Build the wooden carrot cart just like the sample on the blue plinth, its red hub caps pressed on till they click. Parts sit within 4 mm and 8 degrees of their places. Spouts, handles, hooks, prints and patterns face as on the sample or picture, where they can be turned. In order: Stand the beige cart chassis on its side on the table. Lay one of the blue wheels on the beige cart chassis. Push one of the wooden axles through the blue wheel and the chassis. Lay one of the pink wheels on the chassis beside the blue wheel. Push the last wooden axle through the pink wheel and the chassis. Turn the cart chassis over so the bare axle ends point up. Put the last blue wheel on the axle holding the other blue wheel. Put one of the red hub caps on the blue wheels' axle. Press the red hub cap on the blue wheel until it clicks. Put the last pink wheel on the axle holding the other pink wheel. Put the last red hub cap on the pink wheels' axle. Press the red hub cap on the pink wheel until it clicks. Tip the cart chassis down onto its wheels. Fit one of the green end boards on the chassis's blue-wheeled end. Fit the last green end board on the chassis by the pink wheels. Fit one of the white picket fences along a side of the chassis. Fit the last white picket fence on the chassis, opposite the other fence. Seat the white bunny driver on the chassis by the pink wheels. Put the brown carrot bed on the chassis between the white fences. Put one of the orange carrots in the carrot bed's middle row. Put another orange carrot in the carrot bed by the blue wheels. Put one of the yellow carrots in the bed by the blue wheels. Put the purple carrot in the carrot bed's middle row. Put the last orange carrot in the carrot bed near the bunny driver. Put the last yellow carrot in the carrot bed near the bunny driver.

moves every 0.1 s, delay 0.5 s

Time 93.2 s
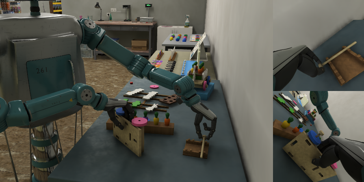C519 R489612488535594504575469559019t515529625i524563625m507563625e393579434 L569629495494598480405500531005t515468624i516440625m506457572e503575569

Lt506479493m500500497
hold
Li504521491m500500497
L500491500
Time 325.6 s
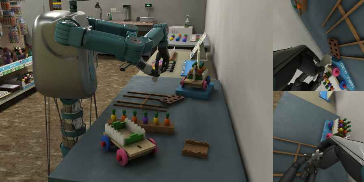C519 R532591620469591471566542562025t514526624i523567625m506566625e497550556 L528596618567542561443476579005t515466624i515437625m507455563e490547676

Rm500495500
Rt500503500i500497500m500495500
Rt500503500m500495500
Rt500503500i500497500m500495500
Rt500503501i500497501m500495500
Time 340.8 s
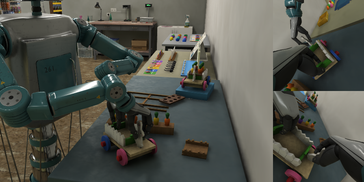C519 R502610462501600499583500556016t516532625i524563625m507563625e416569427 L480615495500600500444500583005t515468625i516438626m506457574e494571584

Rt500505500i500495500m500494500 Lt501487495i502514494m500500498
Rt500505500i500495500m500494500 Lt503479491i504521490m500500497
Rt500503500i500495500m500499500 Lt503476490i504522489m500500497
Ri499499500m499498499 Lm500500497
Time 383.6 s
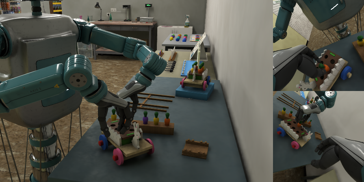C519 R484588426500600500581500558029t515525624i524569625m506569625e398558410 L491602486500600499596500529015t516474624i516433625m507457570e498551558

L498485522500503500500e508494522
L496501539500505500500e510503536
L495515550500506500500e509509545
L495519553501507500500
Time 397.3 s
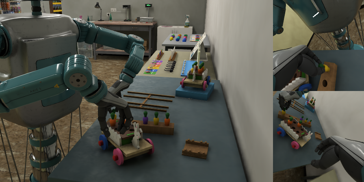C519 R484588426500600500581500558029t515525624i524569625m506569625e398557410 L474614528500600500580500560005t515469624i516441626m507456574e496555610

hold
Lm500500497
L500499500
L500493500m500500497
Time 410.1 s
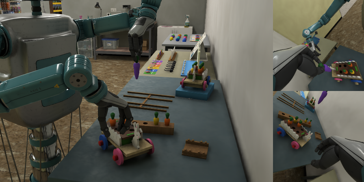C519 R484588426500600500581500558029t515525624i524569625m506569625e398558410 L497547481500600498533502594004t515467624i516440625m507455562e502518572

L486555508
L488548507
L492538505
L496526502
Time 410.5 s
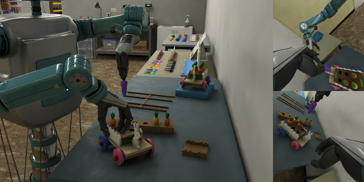C519 R484588426500600500581500558029t515525624i524569625m506569625e398558410 L488562477501600498522502597004t515467624i516440625m507455562e503522572

L498515501e500504499
L500506500
L500502500
hold
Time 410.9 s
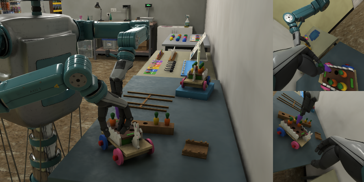C519 R484588426500600500581500558029t515525624i524569625m506569625e398558410 L482586480500600497522502597004t515467624i516440625m507455562e504535575

hold
hold
hold
hold
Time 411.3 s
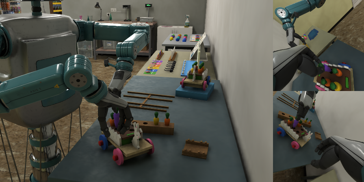C519 R484588426500600500581500558029t515525624i524569625m506569625e398558410 L482592481500600497523502597004t515467624i516440625m507455562e504536575

hold
L501501500
L502503499
L502506500
L500507500
L500510500
L500513500
L500515500
L500515500
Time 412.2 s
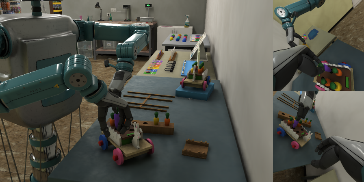C519 R484588426500600500581500558029t515525624i524569625m506569625e398558410 L482593481501600497523503597004t515467624i516440625m507455562e504536575

L500511500
L500506500
hold
L500501500
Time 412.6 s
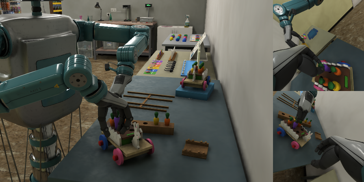C519 R484588426500600500581500558029t515525624i524569625m506569625e398558410 L482597481500600497523503597004t515467624i516440625m507455562e504539575

hold
hold
hold
hold
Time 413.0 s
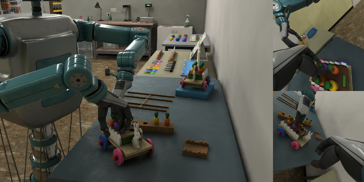C519 R484588426500600500581500558029t515525624i524569625m506569625e398558410 L482602481500600497523503597004t515467624i516440625m507455562e504541574

hold
Lt501496499i501505499
Lt501500500i500501500
Lt500501500i500499500
Lt500502500i500498500
Lt500502500i500498500
Lt500503500i500497500
Lt500503500i500496500m500500502
Lt500503500m500501505
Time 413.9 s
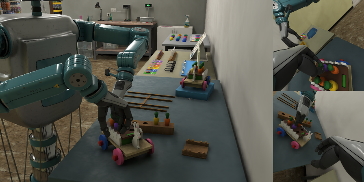C519 R484588426500600500581500558029t515525624i524569625m506569625e398558410 L482602481501600497523503597007t515469624i516439625m507455562e504542574

Li500497500m500500506
Lm500501504
Lm500502504
Lm500501504
L500497500m500501503
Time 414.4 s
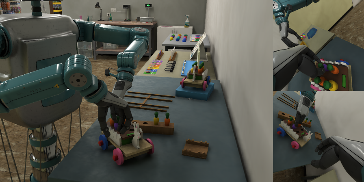C519 R484588426500600500581500558029t515525624i524569625m506569625e398558410 L482602481501600497523502597012t515472624i516435625m507456564e504542574

L500491500m500500502
L501482500m500499502
L502474501
L511478508501503500500
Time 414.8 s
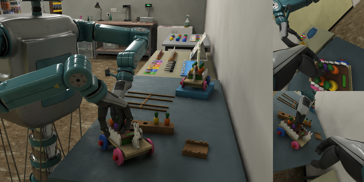C519 R484588426500600500581500558029t515525624i524569625m506569625e398558410 L482602481501600497523503597013t515473624i516433625m507458571e504542574

L526490519501507500500m499499501
L538500526501509500500
L541502529500510500500e500506526
L541501529501510500500e500503520
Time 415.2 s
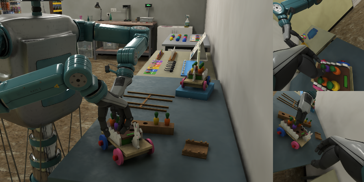C519 R484588426500600500581500558029t515525624i524569625m506569625e398558410 L482597481501600497523503597013t515473624i516432625m507457573e504540575

L540501528501510500500
L541501528501510500500
L541500529501511500500
L540504529501511500500
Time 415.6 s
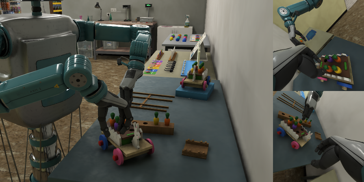C519 R484588426500600500581500558029t515525624i524569625m506569625e398558410 L496593490500600498534502594014t515473624i516432625m506456574e504539584

L539510527500510499500
L537518525500509499500e499506495
L533526523501508499500
L526526518501507500500
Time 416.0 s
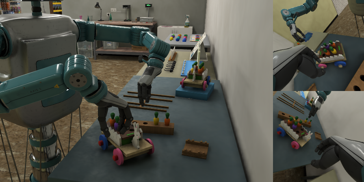C519 R484588426500600500581500558029t515525624i524569625m506569625e398558410 L511593501500600499545501589014t515473624i516432625m506456574e504540589

L517520512501504500500
L509511506501502499500
hold
hold
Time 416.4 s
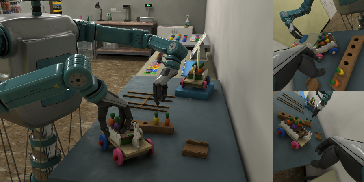C519 R484588426500600500581500558029t515525624i524569625m506569625e398558410 L527598513500600499557501582014t515473624i516432625m506456574e504543589

hold
hold
hold
hold
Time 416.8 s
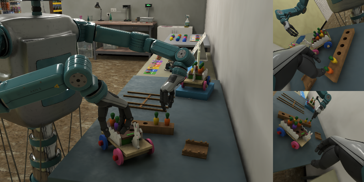C519 R484588426500600500581500558029t515525624i524569625m506569625e398558410 L533605517500600500562500579014t515473624i516432625m506456574e503547585

hold
L500507500
L501514500
L500519500
L500518500
L500513500
L500507500
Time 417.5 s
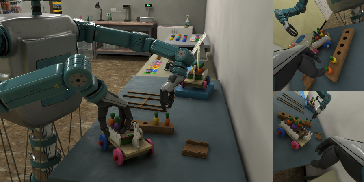C519 R484588426500600500581500558029t515525624i524569625m506569625e398558410 L533605517500600500562500579014t515473624i516432625m506456574e503547585

L500503500
hold
hold
Lt500499500i499502500
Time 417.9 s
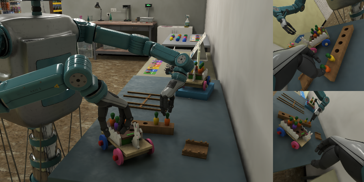C519 R484588426500600500581500558029t515525624i524569625m506569625e398558410 L533612518500600500562500579014t515473624i516432625m506456574e503550583

Lt500496500i499504500
Li500505500
Li500505500
Lt500497500i501505500
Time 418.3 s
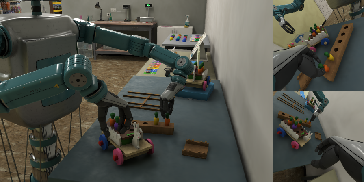C519 R484588426500600500581500558029t515525624i524569625m506569625e398558410 L533614517500600500562500579014t515473624i516433625m506456574e502551583

Li501505500
Lt500497500i501506500
Lt500499500i500503499
Lt500494498i500506497m500500498
Lt501490497i501509496m500500497
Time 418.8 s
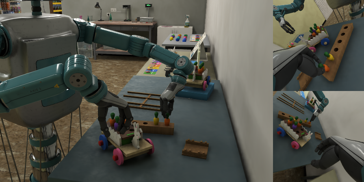C519 R484588426500600500581500558029t515525624i524569625m506569625e398558410 L533614517500600500562500579007t515469624i516438626m506456574e502551583

hold
Lt501490497m500500497
Lm500500497
Lm500500497
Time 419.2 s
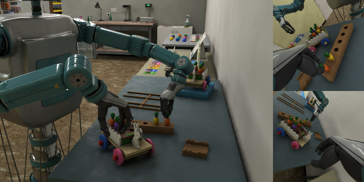C519 R484588426500600500581500558029t515525624i524569625m506569625e398558410 L533614517500600500562500579006t515469624i516441626m506456574e502551583

hold
Lm500500497
L500496500
L500489500m500500497
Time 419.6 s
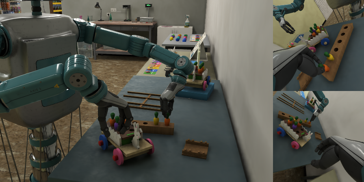C519 R484588426500600500581500558029t515525624i524569625m506569625e398558410 L533614518500600500562500579004t515468624i516441625m506456571e502551583

L499478498
L496467495500501500500m500500497e504482505
L492459491500503500500e504478502
L487453488500504500500e503478501
L481453482500505500500e502479496
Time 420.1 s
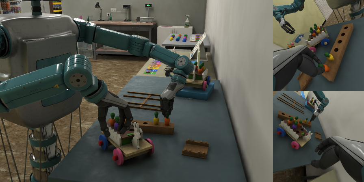C519 R484588426500600500581500558029t515525624i524569625m506569625e398558410 L533613518500600500562500579004t515468624i516441625m506456567e502551583

L476458476500506500500e502480489
L470469469500507500500
L465483465500509500500
L462494462500510500500
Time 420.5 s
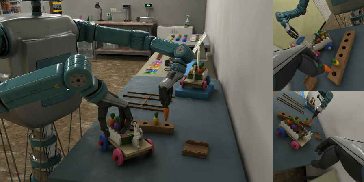C519 R484588426500600500581500558029t515525624i524569625m506569625e398558410 L531598515501600500564500577004t515468624i516441625m506455564e504545585

L461499460500510500500
L461504460500510500500e493500464
L462511462500510500500e491502462
L468518468500508500500e490507468
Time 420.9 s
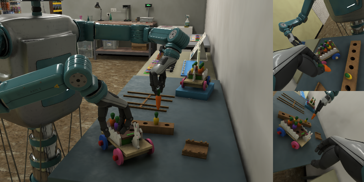C519 R484588426500600500581500558029t515525624i524569625m506569625e398558410 L518582502501600500572499569004t515468624i516441625m506456563e504536578

L477523477500505500500
L487520488500503500500
L495513495
L499506499
